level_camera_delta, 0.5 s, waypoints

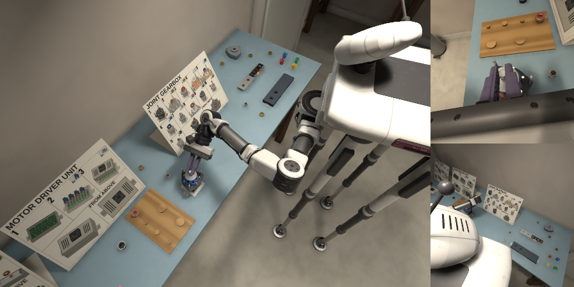R -106 974 478, -37 62 -69, -88 1 48, 11. Base. Camera 1968, -1 85 53, 100 1 0

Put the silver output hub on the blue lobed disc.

R501519501500499500490 B500500500
